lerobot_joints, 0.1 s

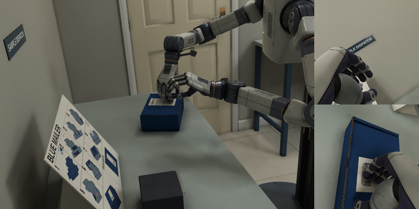R joints 62 29 -73 97 64 -72 6, 521 -43 895, -13 -20 -97, 52 82 -23, 46, tips 15 17 125, 21 77 126, 4 78 125, -12 78 122, -27 80 109. L joints 3 50 -37 128 120 44 -85, 523 195 1000, 88 -11 -47, -47 6 -88, 21, tips 15 -29 124, 21 -65 125, 4 -65 125, -13 -65 121, -28 -67 110. Torso joints 724. Base. Camera 514 1348 1440, 6 -92 -39, -100 -2 -9
{"right_j1.pos": 62.3, "right_j2.pos": 29.4, "right_j3.pos": -73.0, "right_j4.pos": 97.2, "right_j5.pos": 64.5, "right_j6.pos": -71.8, "right_j7.pos": 5.6, "right_grip.pos": 48, "right_thumb_x.pos": 15.4, "right_thumb_y.pos": 16.5, "right_thumb_z.pos": 124.9, "right_index_x.pos": 20.8, "right_index_y.pos": 77.1, "right_index_z.pos": 125.6, "right_middle_x.pos": 4.1, "right_middle_y.pos": 77.8, "right_middle_z.pos": 125.3, "right_ring_x.pos": -12.2, "right_ring_y.pos": 77.9, "right_ring_z.pos": 121.6, "right_little_x.pos": -27.4, "right_little_y.pos": 80.0, "right_little_z.pos": 109.3, "left_j1.pos": 2.5, "left_j2.pos": 50.3, "left_j3.pos": -37.3, "left_j4.pos": 127.9, "left_j5.pos": 119.8, "left_j6.pos": 44.1, "left_j7.pos": -84.9, "left_grip.pos": 22, "left_thumb_x.pos": 14.8, "left_thumb_y.pos": -28.5, "left_thumb_z.pos": 124.0, "left_index_x.pos": 21.3, "left_index_y.pos": -64.8, "left_index_z.pos": 125.2, "left_middle_x.pos": 3.8, "left_middle_y.pos": -64.8, "left_middle_z.pos": 125.3, "left_ring_x.pos": -12.8, "left_ring_y.pos": -64.9, "left_ring_z.pos": 121.4, "left_little_x.pos": -27.6, "left_little_y.pos": -67.5, "left_little_z.pos": 109.5, "t1.pos": 723.8, "forward.pos": 0.0, "left.pos": 0.0, "turn_left.pos": 0.0}

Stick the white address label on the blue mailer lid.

{"right_j1.pos": 63.5, "right_j2.pos": 29.2, "right_j3.pos": -72.4, "right_j4.pos": 96.7, "right_j5.pos": 65.7, "right_j6.pos": -73.2, "right_j7.pos": 5.1, "right_grip.pos": 49, "right_thumb_x.pos": 15.5, "right_thumb_y.pos": 16.4, "right_thumb_z.pos": 124.9, "right_index_x.pos": 21.0, "right_index_y.pos": 78.2, "right_index_z.pos": 125.5, "right_middle_x.pos": 3.9, "right_middle_y.pos": 77.6, "right_middle_z.pos": 125.5, "right_ring_x.pos": -12.2, "right_ring_y.pos": 78.1, "right_ring_z.pos": 121.6, "right_little_x.pos": -27.3, "right_little_y.pos": 80.2, "right_little_z.pos": 109.3, "left_j1.pos": 2.5, "left_j2.pos": 50.4, "left_j3.pos": -37.3, "left_j4.pos": 127.9, "left_j5.pos": 119.8, "left_j6.pos": 44.1, "left_j7.pos": -84.9, "left_grip.pos": 22, "left_thumb_x.pos": 14.7, "left_thumb_y.pos": -28.5, "left_thumb_z.pos": 124.1, "left_index_x.pos": 21.2, "left_index_y.pos": -64.9, "left_index_z.pos": 125.2, "left_middle_x.pos": 3.8, "left_middle_y.pos": -64.0, "left_middle_z.pos": 125.3, "left_ring_x.pos": -12.8, "left_ring_y.pos": -64.9, "left_ring_z.pos": 121.4, "left_little_x.pos": -27.4, "left_little_y.pos": -67.0, "left_little_z.pos": 109.5, "t1.pos": 723.6, "forward.pos": 0.0, "left.pos": 0.0, "turn_left.pos": 0.0}
